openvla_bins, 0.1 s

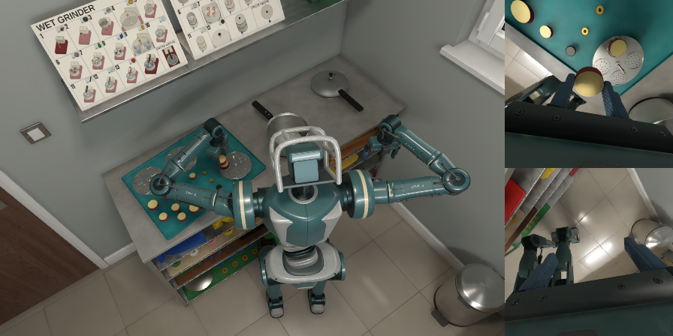R 538 -48 1568, 7 56 83, 100 -9 -2, 110. L -139 -42 1622, 7 57 82, 41 -77 50, 45. Base. Camera 1498, -7 -56 -82

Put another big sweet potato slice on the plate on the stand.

128 128 128 128 128 128 255 141 121 139 128 128 128 98 128 128 128
